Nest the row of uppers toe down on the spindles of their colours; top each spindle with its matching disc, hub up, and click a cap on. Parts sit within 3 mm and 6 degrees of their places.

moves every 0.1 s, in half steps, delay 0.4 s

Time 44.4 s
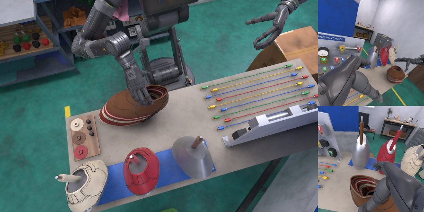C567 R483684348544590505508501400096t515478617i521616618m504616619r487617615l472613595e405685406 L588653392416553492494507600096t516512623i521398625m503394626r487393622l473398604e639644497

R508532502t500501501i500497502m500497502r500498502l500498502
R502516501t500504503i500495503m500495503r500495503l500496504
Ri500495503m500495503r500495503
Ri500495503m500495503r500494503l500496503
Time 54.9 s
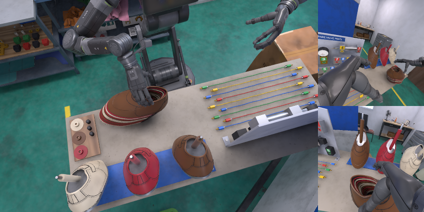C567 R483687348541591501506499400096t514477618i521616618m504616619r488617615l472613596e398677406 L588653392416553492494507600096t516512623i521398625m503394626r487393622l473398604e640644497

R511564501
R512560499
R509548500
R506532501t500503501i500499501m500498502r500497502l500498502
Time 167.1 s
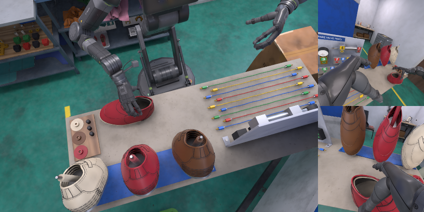C567 R468719348541591503509499400096t515477618i521615620m504617619r487617616l472614595e396690431 L588653393416553492494507600096t516512623i521398625m503394626r487393622l473398604e639644497

R500504500m500495503r500494503
Rt500503502i500496501m500495503r500495503l500495503
R500500500i500504499m500495503r500496503l500494504
Rt500503502m500495503r500496502l500494504
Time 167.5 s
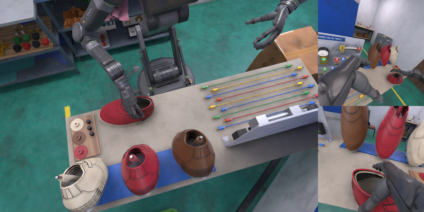C567 R469728349541591504510500400096t515479618i521610623m504616620r487616617l472612597e398692433 L588653392416553492494507600096t516512623i521398625m503394626r487393622l473398604e639644497

Rt500505503m500495502r500495501l500497502
Rt500505503m500495501r500494501l500499501
Rt500506502m500495500l500501499
Rt500501501m500495500r500499500
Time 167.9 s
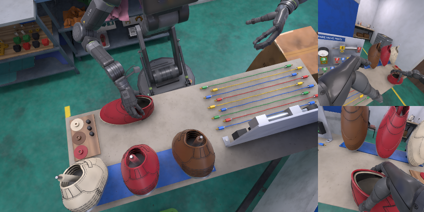C567 R469728349541591504510499400096t515483621i521601626m504609624r487609621l472606601e398692433 L588653392416553492494507600096t516512623i521398625m503394626r487393622l473398604e639644497

Rm500495500
Rm500495500l500502499
Rt500507502i500497501m500499500r500498501l500502499
Rt500516504i500493502m500498500r500497501
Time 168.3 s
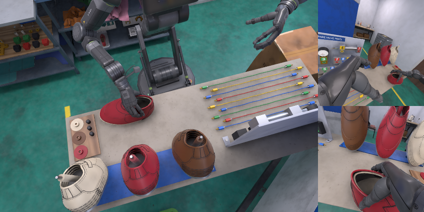C567 R469728349541591504510499400096t515488623i521604625m504603625r487605621l472604602e398692433 L588653392416553492494507600096t516512623i521398625m503394626r487393622l473398604e639644497

Rt500523505i500489503m500496501r500496501l500498501
Rt500522505i500491502m500493501l500497502
Rm500491501r501497501
R499498497501500498500t498520504r501493502
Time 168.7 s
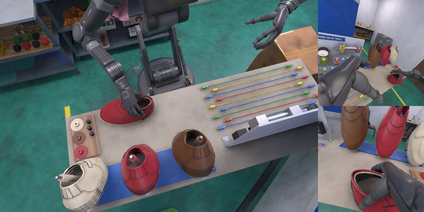C567 R469728349542591504510499400096t515486622i521603625m504602625r487606621l472607601e398692433 L588653393416553492494507600096t516512623i521398625m503394626r487393622l473398604e639644497

R499492497502500496500m500491500
R497484496501502494500t497516503m500490501r500496501
R496476498501502489500i500494501r500493502
R496468500502500487500
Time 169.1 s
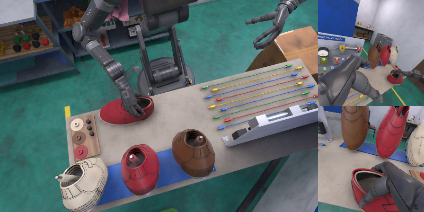C567 R469728349542591504510499401096t517490623i521599626m504603625r488608621l472605602e398691433 L588653393416553492494507600096t516512623i521398625m503394626r487393622l473398604e639644497

R494460499502500483500t499518503i500492501m501488500
R490454497503500481500r501495501
R487450498502500479500l500499501
R486446497503500477500e482482509
